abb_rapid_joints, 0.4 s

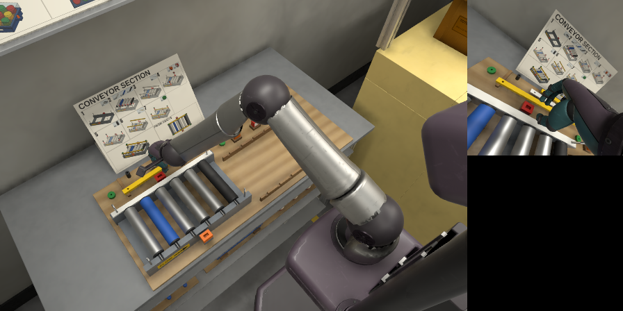R joints -15 58 16 83 89 -25 -78, 649 246 152, 4 2 -100, 100 -1 4, 25, tips 15 27 124, 24 67 126, 7 67 125, -10 41 66, -21 39 60. Torso joints 878. Base. Camera 8 420 1130, 44 -33 -83, -61 -79 -1
MoveAbsJ [-15.5,58.2,15.7,83.3,88.9,-24.7,-77.8], vmax, fine, tool0;
g_MoveTo 25.2;
Set_thumb [15.1,26.8,124.3];
Set_index [23.9,66.9,125.6];
Set_middle [6.5,67.0,125.5];
Set_ring [-10.1,40.7,65.7];
Set_little [-21.1,39.5,59.5];
Set_torso [877.8];
Set_base [0.0,0.0,0.0];

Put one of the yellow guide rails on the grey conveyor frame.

MoveAbsJ [-10.4,70.2,12.7,70.7,84.7,-16.8,-82.2], vmax, fine, tool0;
g_MoveTo 23.3;
Set_thumb [15.1,27.8,124.3];
Set_index [23.9,65.9,125.6];
Set_middle [6.5,66.3,125.5];
Set_ring [-10.1,40.6,64.8];
Set_little [-21.4,39.5,58.9];
Set_base [-0.1,0.2,0.0];
